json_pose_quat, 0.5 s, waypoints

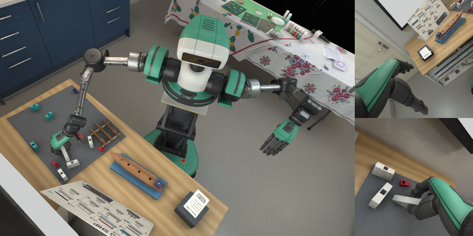R 514 -516 45, 1 -1 -100, 71 -70 1, 15, tips 15 31 125, 23 60 125, 6 61 125, -10 40 66, -21 39 59. L 297 412 364, 0 0 -100, -87 49 1, 96, tips 15 12 123, 21 -106 124, 4 -106 125, -13 -107 122, -28 -104 102. Base. Camera 894 -8 1146, -59 -1 -81, -25 95 17
{"right": {"position": [0.514, -0.516, 0.045], "rotation": [0.005, 0.922, 0.386, 0.001], "gripper": 0.015, "thumb": [0.015, 0.031, 0.125], "index": [0.023, 0.060, 0.125], "middle": [0.006, 0.061, 0.125], "ring": [-0.010, 0.040, 0.066], "little": [-0.021, 0.039, 0.059]}, "left": {"position": [0.297, 0.412, 0.364], "rotation": [0.001, 0.504, -0.864, -0.003], "gripper": 0.096, "thumb": [0.015, 0.012, 0.123], "index": [0.021, -0.106, 0.124], "middle": [0.004, -0.106, 0.125], "ring": [-0.013, -0.107, 0.122], "little": [-0.028, -0.104, 0.102]}, "base": [0.000, 0.000, 0.000]}

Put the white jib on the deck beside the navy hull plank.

{"right": {"position": [0.514, -0.516, 0.054], "gripper": 0.000, "thumb": [0.016, 0.046, 0.120], "index": [0.023, 0.052, 0.123], "middle": [0.006, 0.055, 0.123], "ring": [-0.010, 0.040, 0.061], "little": [-0.020, 0.040, 0.055]}, "left": {"rotation": [0.004, 0.507, -0.862, 0.002]}}
